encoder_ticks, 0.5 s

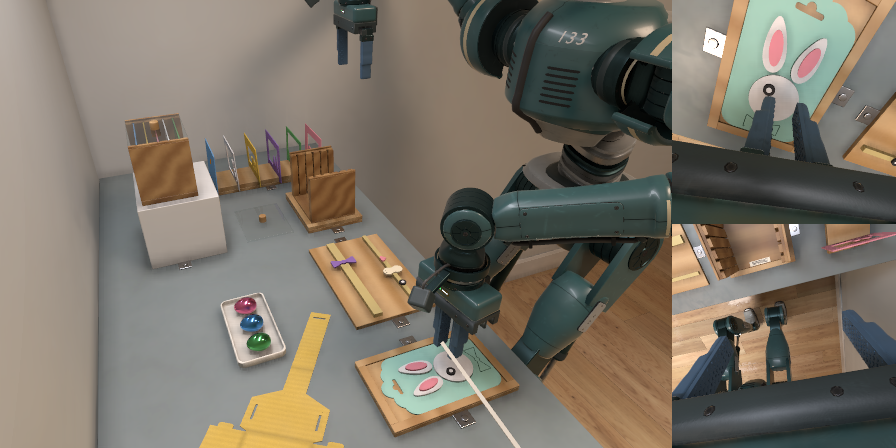R joints -28 133 44 111 -53 83 -135, 388 -245 305, 0 0 -100, 0 -100 0, 110. L joints 89 57 -105 96 -93 74 -129, 474 307 52, 1 0 -100, 18 -98 0, 19. Torso joints 371. Base. Camera 803 723 575, -30 -79 -53, -93 36 -1
1730,3561,2547,3313,1448,2997,515,110,3065,2692,856,3144,994,2895,575,19,371,0,0,2048

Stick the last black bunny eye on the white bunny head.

1731,3562,2549,3311,1450,3000,514,110,3073,2590,860,3207,984,2906,1186,21,369,0,0,2048
